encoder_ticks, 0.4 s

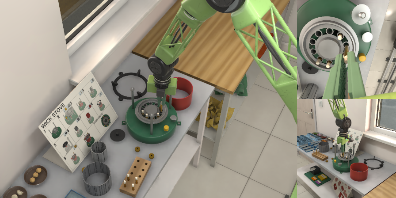R joints 5 43 116 0 22 63, 769 -67 134, 0 0 -100, -93 -36 0, 7. Torso joints 609. Base. Camera 247 925 1445, 33 -57 -75, -86 -51 0
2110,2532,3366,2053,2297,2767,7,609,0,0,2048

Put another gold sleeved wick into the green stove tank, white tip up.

2109,2535,3366,2048,2293,2775,4,609,0,0,2048
